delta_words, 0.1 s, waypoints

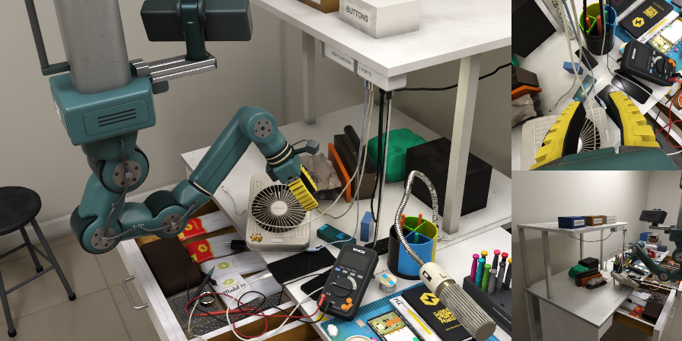R 83 839 1245, 50 87 -2, -5 0 -100, 43. Base. Camera 1006, -3 52 86, 100 6 0

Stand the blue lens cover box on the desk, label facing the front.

R down 9 close 1 B500500500
